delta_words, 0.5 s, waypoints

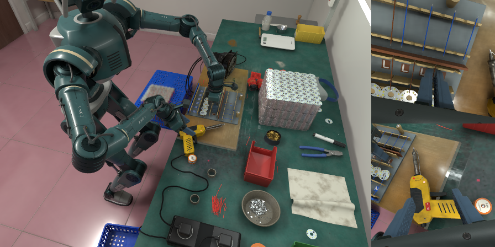R 23 767 692, 60 78 20, 31 1 -95, 62. L 151 840 878, 7 100 -2, -26 0 -96, 5. Base. Camera 868, 1 73 68, 100 -1 0

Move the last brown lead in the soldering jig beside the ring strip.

R right 0 tipaway 0 L right 10 up 16 away 6 open 2 B500500500
